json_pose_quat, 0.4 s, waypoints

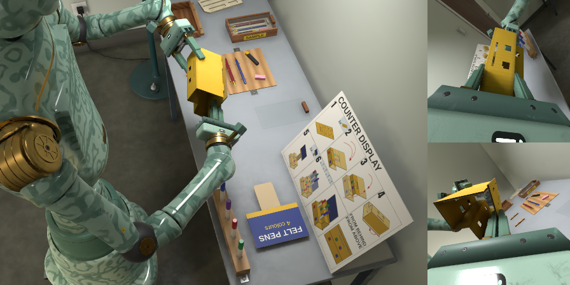R 466 40 245, 14 99 0, 87 -13 -48, 3. L 426 150 309, 39 -88 -28, -49 6 -87, 59. Base. Camera 300 -778 1268, 11 56 -82, 98 -19 0
{"right": {"position": [0.466, 0.040, 0.245], "rotation": [0.580, -0.635, -0.315, -0.402], "gripper": 0.003}, "left": {"position": [0.426, 0.150, 0.309], "rotation": [0.007, 0.329, -0.729, 0.601], "gripper": 0.059}, "base": [0.000, 0.000, 0.000]}

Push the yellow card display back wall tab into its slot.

{"right": {"position": [0.465, 0.041, 0.247], "rotation": [0.588, -0.630, -0.314, -0.397], "gripper": 0.000}, "left": {"position": [0.432, 0.149, 0.299], "rotation": [0.000, 0.326, -0.727, 0.604], "gripper": 0.050}, "base": [0.000, 0.001, -0.001]}
